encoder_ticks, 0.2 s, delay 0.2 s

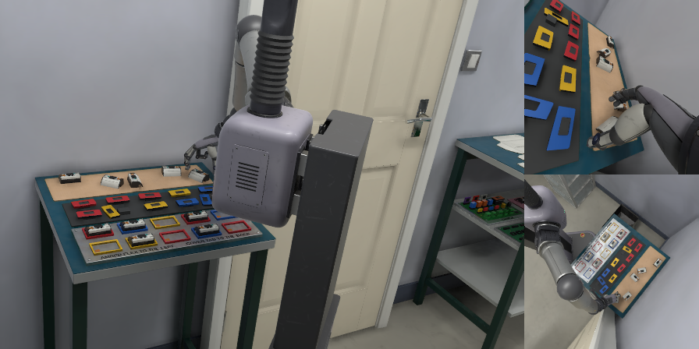R joints 144 43 -49 106 -99 41 42, 329 -452 907, -1 10 -99, 100 10 0, 70, tips 13 -2 105, 20 80 105, 5 81 105, -8 34 55. Torso joints 833. Base. Camera -201 1023 1626, 21 -89 -41, -95 -28 13
3681,2542,1487,3254,921,2518,2521,70,13,-2,105,20,80,105,5,81,105,-8,34,55,833,0,0,2048

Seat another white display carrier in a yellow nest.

3689,2565,1538,3255,1264,2346,2387,70,13,-2,105,20,80,105,5,81,105,-9,34,55,834,0,0,2048
